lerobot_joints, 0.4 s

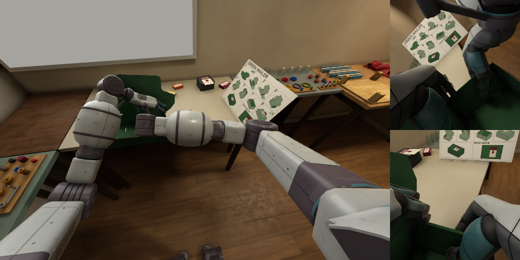R joints 76 17 -79 103 24 -111 168, 683 64 42, 50 28 -82, 14 -96 -24, 13, tips 23 37 152, 25 71 154, 6 71 154. L joints 56 22 -19 92 66 -91 -60, 748 123 99, 18 -6 -98, -5 100 -7, 82, tips 21 -7 154, 30 -111 154, 6 -108 154. Torso joints 504. Base. Head -10 50. Camera 173 -14 618, 63 -11 -77, -17 -98 0
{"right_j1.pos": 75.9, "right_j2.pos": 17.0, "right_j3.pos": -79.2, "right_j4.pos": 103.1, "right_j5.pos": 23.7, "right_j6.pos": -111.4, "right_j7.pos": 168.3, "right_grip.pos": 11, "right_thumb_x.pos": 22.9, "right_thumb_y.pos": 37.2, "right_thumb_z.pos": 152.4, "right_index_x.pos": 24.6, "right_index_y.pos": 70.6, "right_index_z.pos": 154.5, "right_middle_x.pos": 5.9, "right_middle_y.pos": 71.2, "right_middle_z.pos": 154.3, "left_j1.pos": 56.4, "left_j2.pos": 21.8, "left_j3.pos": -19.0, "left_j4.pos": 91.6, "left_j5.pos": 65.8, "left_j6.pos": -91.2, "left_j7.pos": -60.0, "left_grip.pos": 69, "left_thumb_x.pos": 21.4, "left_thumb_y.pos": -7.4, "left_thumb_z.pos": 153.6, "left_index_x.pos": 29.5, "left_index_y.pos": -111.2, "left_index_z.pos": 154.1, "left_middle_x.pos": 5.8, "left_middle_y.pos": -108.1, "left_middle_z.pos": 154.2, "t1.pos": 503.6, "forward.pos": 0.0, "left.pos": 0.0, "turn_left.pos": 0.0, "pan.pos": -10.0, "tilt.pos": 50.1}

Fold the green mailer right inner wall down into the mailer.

{"right_j1.pos": 76.1, "right_j2.pos": 16.9, "right_j3.pos": -78.9, "right_j4.pos": 103.3, "right_j5.pos": 24.0, "right_j6.pos": -111.6, "right_j7.pos": 168.2, "right_grip.pos": 0, "right_thumb_x.pos": 29.0, "right_thumb_y.pos": 65.1, "right_thumb_z.pos": 142.5, "right_index_x.pos": 28.5, "right_index_y.pos": 47.6, "right_index_z.pos": 145.0, "right_middle_x.pos": 6.4, "right_middle_y.pos": 63.1, "right_middle_z.pos": 150.7, "left_j1.pos": 56.8, "left_j2.pos": 22.1, "left_j3.pos": -21.3, "left_j4.pos": 91.1, "left_j5.pos": 62.9, "left_j6.pos": -91.7, "left_j7.pos": -60.1, "left_grip.pos": 56, "left_thumb_x.pos": 21.4, "left_thumb_y.pos": -7.5, "left_thumb_z.pos": 153.7, "left_index_x.pos": 32.6, "left_index_y.pos": -93.6, "left_index_z.pos": 155.2, "left_middle_x.pos": 5.8, "left_middle_y.pos": -108.3, "left_middle_z.pos": 154.3, "t1.pos": 502.5, "forward.pos": -0.1, "left.pos": 0.0, "turn_left.pos": 0.0, "pan.pos": -10.0, "tilt.pos": 50.1}
